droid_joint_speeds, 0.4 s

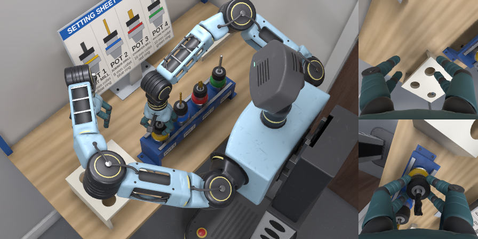R joints 123 -6 -109 89 125 -71 59, 365 107 175, 0 0 -100, 91 41 0, 26, tips 20 -20 130, 19 22 130, -19 23 131, -19 -24 131. L joints 116 41 -112 83 -70 88 -108, 536 231 202, 0 0 -100, -83 -56 0, 70, tips 19 43 131, 19 -43 131, -19 -43 131, -19 43 131. Torso joints 630. Base. Camera -91 585 1301, 32 -41 -86, -78 -62 0

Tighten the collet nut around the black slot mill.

[0.09, -0.03, -0.08, 0.02, 0.11, 0.08, 0.67, 0.90, 0.000, 0.000, 0.000, 0.000, 0.000, 0.000, 0.000, 0.000, 0.000, 0.000, 0.000, 0.000, 0.00, 0.00, 0.00, 0.00, 0.00, 0.00, 0.00, 0.38, 0.000, 0.000, 0.000, 0.000, 0.000, 0.000, 0.000, 0.000, 0.000, 0.000, 0.000, 0.000, 0.002, 0.000, 0.000, 0.000]
